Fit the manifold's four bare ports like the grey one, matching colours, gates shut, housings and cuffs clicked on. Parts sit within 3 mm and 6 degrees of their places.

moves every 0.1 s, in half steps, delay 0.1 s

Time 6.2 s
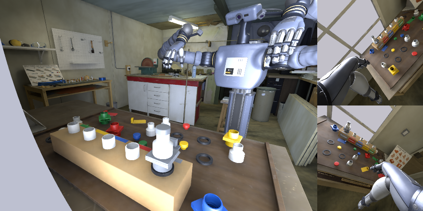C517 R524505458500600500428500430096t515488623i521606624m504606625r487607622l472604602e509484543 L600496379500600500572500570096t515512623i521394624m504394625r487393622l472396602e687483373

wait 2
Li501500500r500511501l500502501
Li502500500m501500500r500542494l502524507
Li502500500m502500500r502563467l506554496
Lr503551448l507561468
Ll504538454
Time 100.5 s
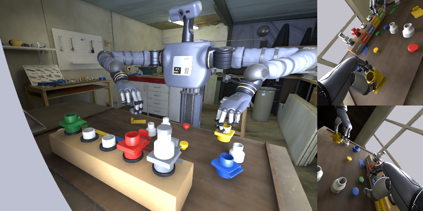C517 R477547385515596476556472422036t515522624i523572626m507572626r490540566l478539559e417495482 L562557371500600500587500550028t515475624i524433625m505433625r490460561l479460555e658495411

R476528573502446500500e495578544 L415474486t503471490i498515495m500514494r500499497l500500498e437514431
R473534586504436501500 L396468481500496500500t503468488i498517494m500516493l500499498
R471538594502430500500 L383466481500496500500r500499498
R471540594502428500500 L379468482500496500500r500499498l500499499
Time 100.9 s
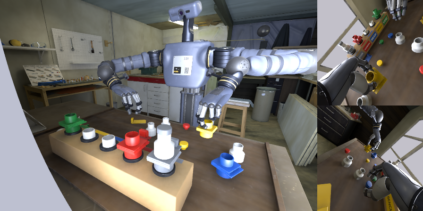C517 R472553402523596486584473452036t515522624i523572626m507572626r490540566l478539559e415509492 L542551367500600500585500553027t515475624i524433625m506433625r490459558l479459552e645499396

R474540589502432500500 L381470482498496500500t503468488l500499499
R479538579502440500500 L381470480498496502500
R482532562504454501500e500502498 L381470480500496502500r499498499e382494458
R489526543503468503500e501500496 L381470482500496500500e381488466
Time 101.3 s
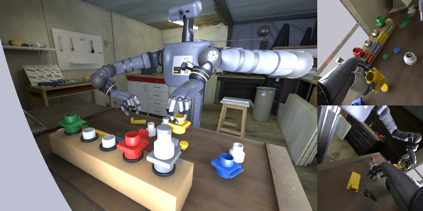C517 R467561421527596497596473495036t515522624i523572626m507572626r490540566l478539559e416515496 L516545363500600500584500555027t515475624i524433625m506433625r490458556l478458551e620501381

R492518525502482502500e501502496 L381472482498494500500e378488477
R497512512502492500500 L381476482e376490487
R499506504 L381476480500496502500e382484497
L380476480500496502500e376486508
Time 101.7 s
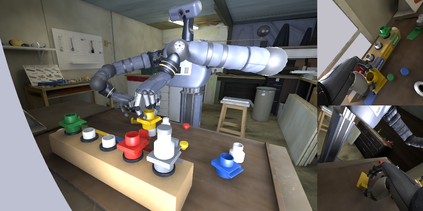C517 R465564426526597501596474506036t515522624i523572626m507572626r490540566l478539559e416515496 L490539359501600500582500558027t515475624i524433625m506433625r490457556l478458551e593499375

L380478480498496502500e375490518
Re500504502 L379482482498496502500e375486530
R500500502 L385488481498494502500e377484539
L392490480
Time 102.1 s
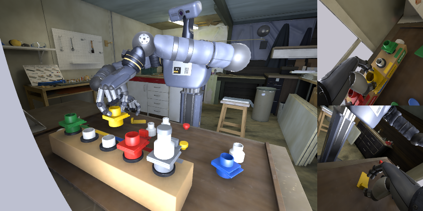C517 R465565426526597502596474506036t515522624i523572626m507572626r490540566l478539559e416515496 L463535354500600500580500560027t515475624i524433625m506433625r490457556l478458551e566496379

L416500484500496502500
L441506489
Re502500500 L467510491e459492528
L487510493e481490512
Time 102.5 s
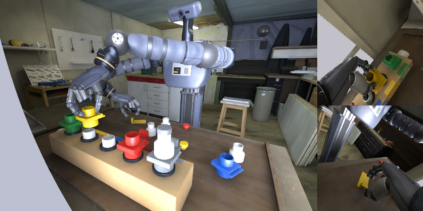C517 R465565426526597502596474506036t515522624i523572626m507572626r490540566l478539559e416515496 L446535352500600501578500562027t515475624i524433625m506433625r490457556l478458551e544494390

hold
L502504498
hold
hold
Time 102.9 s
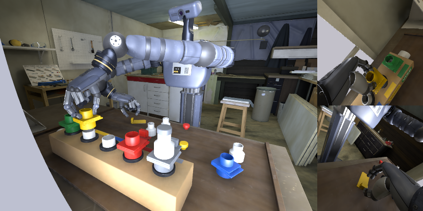C517 R465565426526597502596474506036t515522624i523572626m507572626r490540566l478539559e416516496 L446536351500600500578500562027t515475624i524433625m506433625r490457556l478458551e541492391

L500500500
L500502500498498500500
L500508500498494500500
L500510500498492502500
L500510500
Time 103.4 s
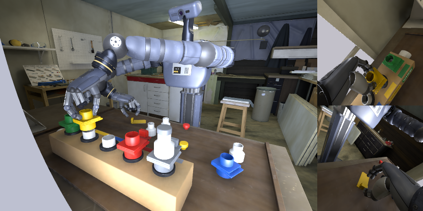C517 R465565426526597502596474506036t515522624i523572626m507572626r490540566l478539559e416516496 L446537351500600499577501564027t515475624i524433625m506433625r490457556l478458551e541493391

L502510498
L502510500t505467488
L500510500
L500510500
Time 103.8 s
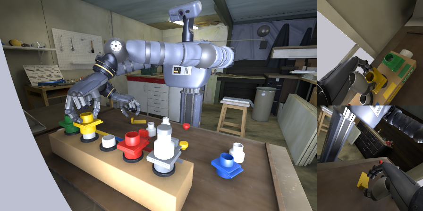C517 R465565426526597502596474506036t515522624i523572626m507572626r490540566l478539559e416516496 L446540351499600498576502566027t515475624i524433625m506433625r490457556l478458551e542494391

L500510500
L500510500
L500512500
L500512500
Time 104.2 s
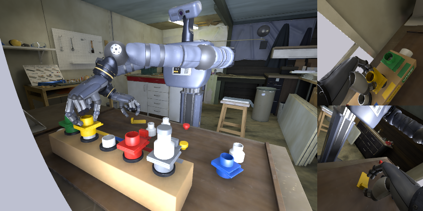C517 R465565426526597502596474506036t515522624i523572626m507572626r490540566l478539559e416516496 L446542351499600498576502565027t515475624i524433625m506434625r490457556l478458551e542495391

L500510500
hold
hold
L500500500500502500500
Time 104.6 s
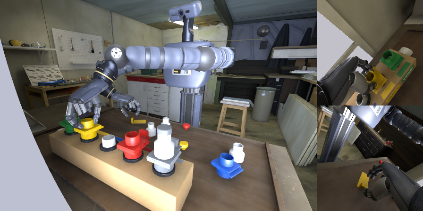C517 R465565426526597502596474506036t515522624i523572626m507572626r490540566l478539559e416516496 L446544351499600498576502565027t515475624i524433625m506434625r490457556l478458551e542496391

L500504500
L500512500500502500500
L500520500
L500530500
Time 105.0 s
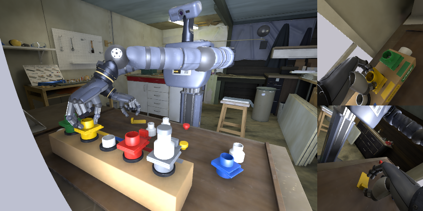C517 R465564426526597502596474506036t515522624i523572626m507572626r490540566l478539559e416516496 L446544351499600498576502564027t515475624i524433625m506434625r490457556l478458551e542497391

L500540500
L500548498
L498556498
L498558498
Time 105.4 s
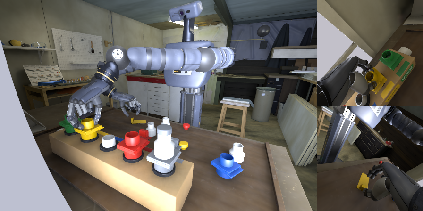C517 R466564426525597501597475506036t515522624i523572626m507572626r490540566l478539559e416515496 L446544351498600498577503564027t515475624i524433625m506433625r490457556l478458551e541497391

L498556498
L498542498
L498526498
L498512498
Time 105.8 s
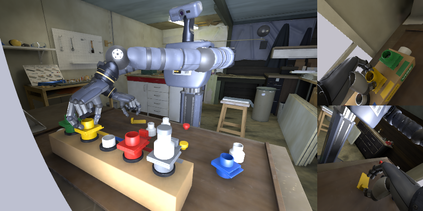C517 R466564426525597501597475506036t515522624i523572626m507572626r490540566l478539559e416516496 L446545351499600498577502564027t515474624i524432625m506433625r490457556l478458551e541498392

L498500498
L498498500
hold
hold
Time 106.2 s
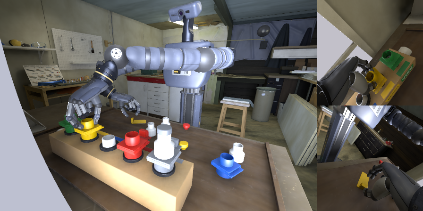C517 R465565426526597502596474506036t515522624i523572626m507572626r490540566l478539559e416516496 L446544351500600499576501564027t515475624i524433625m506433625r490457556l478458551e542497391

R500510500t500505500i500494500m500494500 Lt501483495i499508498m500508497
R500522500 L500498500t500501500i500501500m500501500
R500528500i500494500m500494500 Lt500501500i500499500m500499500
R502528500t500504500i500494500m500494500e503504497 L500496500t500502500i500497500m500497500
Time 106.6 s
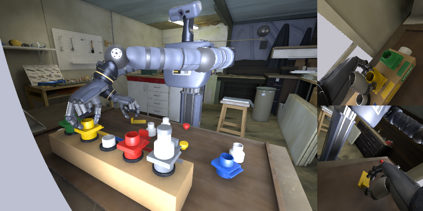C517 R465568426526597502596474506026t515526624i523567626m507567626r490540566l478539559e416517496 L446544351499600498577502564030t515477624i524432625m506432625r490457556l478458551e542497391

R502522500t500504500i500494500m500494500 L500486502t500502500i500496500m500496500
R500514500t500504500i500494500m500494500 L502474502t500507500i500492500m500492500r500501502l500501501
Rt500504500i500494500m500494500 L510460502500504500500t500513500i500488500m500488500r501504503l501502505e513474488
R500502500t500504500i500494500m500494500 L524450501500508500500t500510500m500490500r500501505l500501503
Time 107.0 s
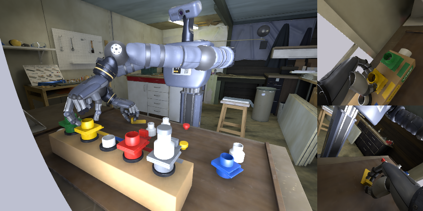C517 R465572426526597502596474506015t515530624i523560626m507560626r490540566l478539559e417518495 L446540351499600498577502564041t515482624i524426625m506426625r490458557l478459552e542496391

Rt500504500i500493499m500494499 L558456505500520500500t500505500i499494500r500501503l501501506
Rt499500500 L592470508500532500500r500499505
Rt500507498m499497498 L618490505502542498500m501499500
Rt501514496i499495498m499495497r500500497l501500498 L626502503502546498500r500499503e635518456
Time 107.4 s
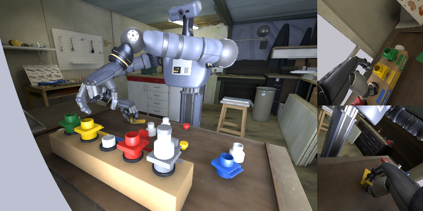C517 R465572426526597502596474506010t515531625i524555626m507556626r490540566l478539559e417518495 L457532352499600497585502553057t515489624i524418625m506418625r490459561l479460557e557492382

R500492500t502520493i498493497m499493496 L625512499502548498500r500500502l500501501e629524471
R498478498500504500500t502518494r500500497l501500497 L624516496502550498500e622524484
R498468483500522502500t502518494i498491497m500491496r500500497 L624520494502552498500
R497464467500542502500l501500498 L623524488502552498500r500501501
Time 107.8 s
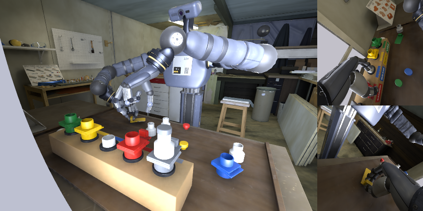C517 R465569425526597501597474503007t515533624i524555626m506556625r490540563l479539557e417517495 L487535352499600498599501516057t515489624i523418625m507418625r490459565l478461559e585496375

R494458452500562502500r500500497l500500498e489474530 L620528483502552500500
R492458443501574504500e487466530 L619532479502554500500
R491458437501582504500r500501497l500500498e489466524 L618534477500554498500
R494462435501584504500e489458514 L615538472500552498500
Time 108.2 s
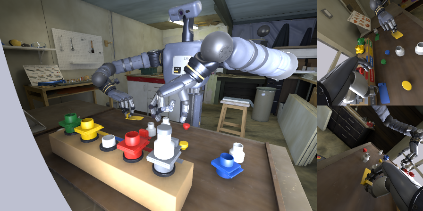C517 R464560413520597491588478458007t515533624i524555626m507555625r490540560l479540554e414512501 L513540349499600499597501477057t515489624i523418625m507418625r490460566l478461559e604502377

R492464441502576502500r500501498l500501498e493450496 L599534470502548498500
R495470448502564502500e494450489 L584532469502542498500
R496474452502560502500e498462481 L574532471500538500500
R496474452502560502500t503518494r499501499l500501499e504492472 L568532472500536500500
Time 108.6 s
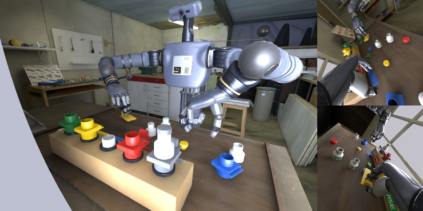C517 R462553401511598484554480418007t515533624i524555626m507555625r490541557l478540552e412503501 L534547343499600500584501446057t515489624i523418625m507418625r490460566l478461559e610505378

R497474450502560502500e510522463 L562530470500534498500
R495474448502566500500e517536450 L553528473500530498500
R493472439502576500500r500502499l500501499 L542526476500524498500
R492470433504582501500 L531522482500518498500
